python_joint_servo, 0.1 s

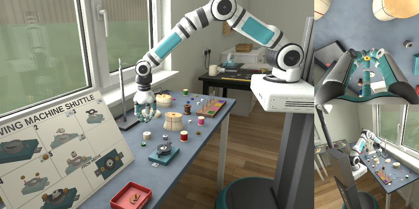R joints -12 48 82 0 48 -72, 674 128 61, 2 0 -100, 11 99 0, 13, tips 0 -13 147, 13 -4 146, 9 13 147, -9 13 147, -12 -4 147. Torso joints 637. Base. Camera 403 1086 506, 20 -91 -35, -98 -20 -3
arm.servo_j([-0.204, 0.845, 1.439, 0.001, 0.839, -1.259])
arm.gripper.move(0.013)
arm.move_thumb(0.000, -0.013, 0.147)
arm.move_index(0.013, -0.004, 0.146)
arm.move_middle(0.009, 0.013, 0.147)
arm.move_ring(-0.009, 0.013, 0.147)
arm.move_little(-0.012, -0.004, 0.147)
torso.move(0.637)
base.move(0.000, 0.000, 0.000)

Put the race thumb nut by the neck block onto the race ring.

arm.servo_j([-0.231, 0.753, 1.542, 0.011, 0.754, -1.347])
arm.gripper.move(0.001)
arm.move_thumb(0.000, -0.002, 0.142)
arm.move_index(0.001, -0.001, 0.140)
arm.move_middle(0.001, 0.001, 0.139)
arm.move_ring(-0.001, 0.002, 0.139)
arm.move_little(0.002, 0.001, 0.139)
